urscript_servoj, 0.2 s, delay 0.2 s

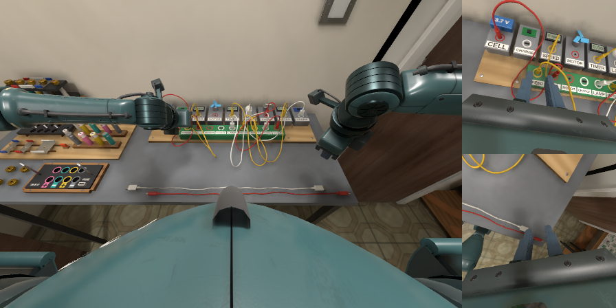R joints 110 59 -109 133 79 -91 29, 376 -257 146, 24 -24 -94, 66 -67 34, 24. L joints 94 46 -111 116 38 -63 88, 538 170 102, 70 -2 -72, -3 -100 0, 24. Torso joints 374. Base. Head 0 52. Camera 105 0 475, 62 0 -79, 0 -100 0
servoj([1.9229, 1.0228, -1.9100, 2.3274, 1.3773, -1.5889, 0.5078]) # right
rq_move(200) # right
servoj([1.6461, 0.7985, -1.9298, 2.0297, 0.6623, -1.1071, 1.5298]) # left
rq_move(200) # left
set_torso([0.374])
set_base([0.000, 0.000, 0.0000])
set_head([0.0022, 0.9057])

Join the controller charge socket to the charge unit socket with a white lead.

servoj([1.8183, 0.8497, -1.9340, 2.1198, 1.0282, -1.2035, 1.1318]) # left
